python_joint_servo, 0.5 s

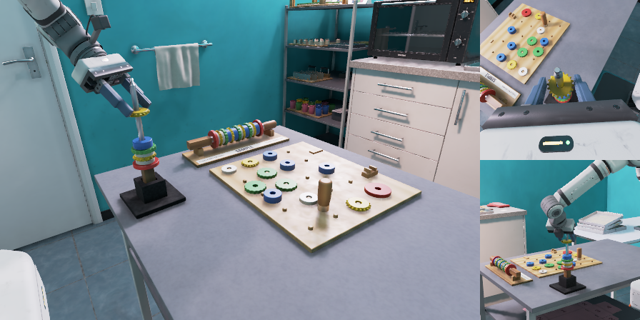R joints -60 26 101 -40 80 -47, 413 322 229, 39 -59 -71, -84 -55 0, 50. Torso joints 443. Base. Camera 227 -328 389, 51 75 -42, 81 -58 -4
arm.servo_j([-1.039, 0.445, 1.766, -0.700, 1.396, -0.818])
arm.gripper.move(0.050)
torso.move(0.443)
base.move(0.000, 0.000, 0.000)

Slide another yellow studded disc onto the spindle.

arm.servo_j([-1.047, 0.507, 1.849, -0.752, 1.254, -0.751])
arm.gripper.move(0.065)
